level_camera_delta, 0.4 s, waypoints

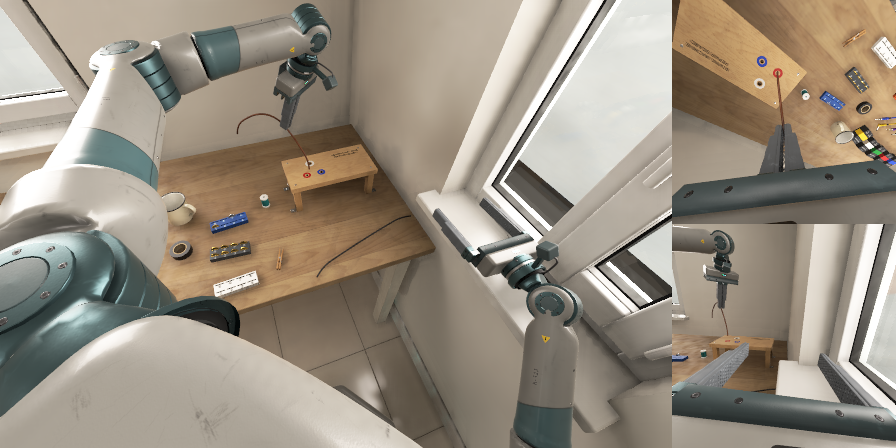R 303 491 430, -34 7 94, 94 8 33, 128. L -144 435 710, -35 92 17, -43 0 -90, 4. Camera 1490, 0 79 62, 100 0 0

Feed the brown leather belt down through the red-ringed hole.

R500500500500500500500 L498516500504500507498
